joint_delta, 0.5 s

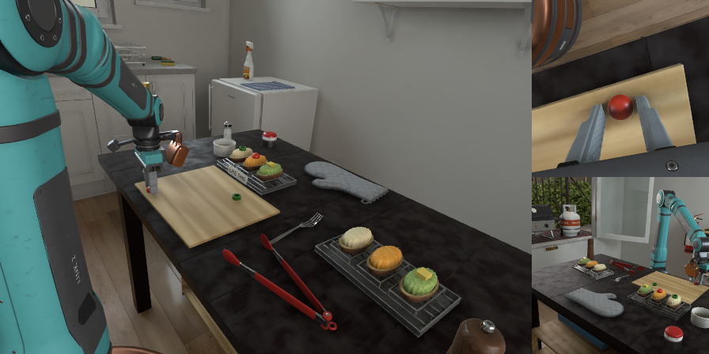R joints -66 -3 122 0 61 61, 272 469 25, 0 0 -100, -9 100 0, 35. Camera 140 -382 474, 47 77 -44, 87 -49 8

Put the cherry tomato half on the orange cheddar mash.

R501499503503495497494
